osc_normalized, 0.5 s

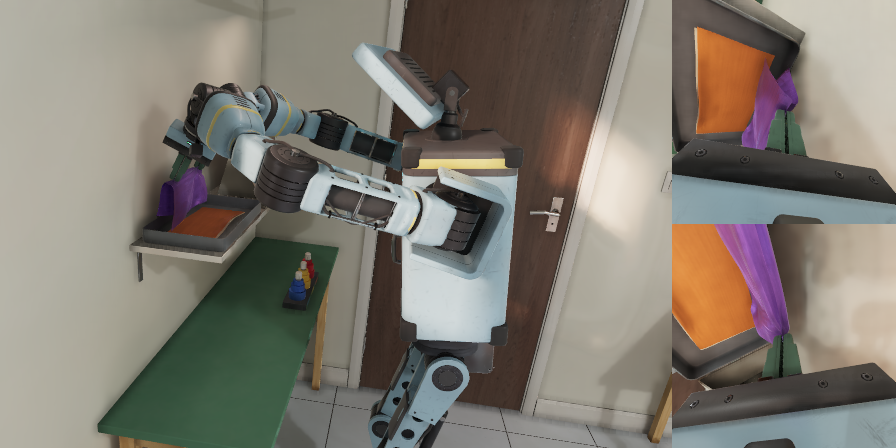R 645 -48 500, 49 -17 -85, 87 9 48, 2. L 625 134 513, 49 -17 -86, 86 23 44, 2. Base. Camera 118 1177 804, 11 -94 -33, -99 -14 9

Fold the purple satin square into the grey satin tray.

[-0.069, 0.000, -0.133, 0.000, 0.031, -0.037, 0.94, -0.049, -0.003, -0.125, -0.010, 0.028, -0.036, 1.00, 0.000, 0.000, 0.000]
